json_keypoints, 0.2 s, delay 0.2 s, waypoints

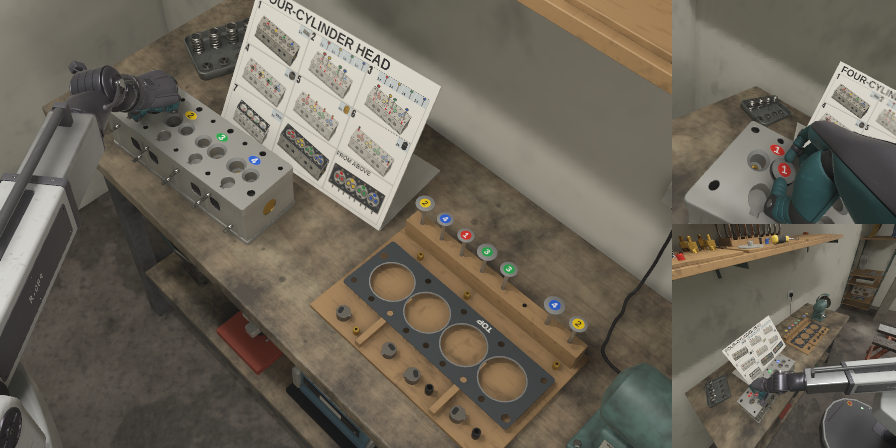R 516 577 109, 0 24 -97, 96 26 7, 7, tips 18 28 104, 18 67 105, 7 33 72, -8 29 66, -17 31 59. Base. Camera 266 -555 1274, 29 51 -81, 87 -50 0
{"arm": {"points": [515.6, 547.9, 225.4, 503.0, 573.7, 108.1, 529.2, 580.8, 110.0], "thumb": [18.2, 27.5, 104.1], "index": [18.2, 67.0, 104.9], "middle": [6.6, 32.7, 72.5], "ring": [-7.9, 29.0, 66.3], "little": [-16.8, 31.0, 58.6]}, "base": [0.0, 0.0, 0.000]}

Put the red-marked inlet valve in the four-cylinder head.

{"arm": {"points": [515.2, 547.6, 225.3, 502.3, 573.3, 108.0, 529.0, 580.5, 109.9], "thumb": [18.4, 27.1, 104.2], "index": [18.1, 68.1, 104.9], "middle": [6.6, 32.2, 73.2], "ring": [-7.1, 28.9, 66.2], "little": [-16.6, 31.2, 59.8]}, "base": [-0.3, 0.3, 0.000]}
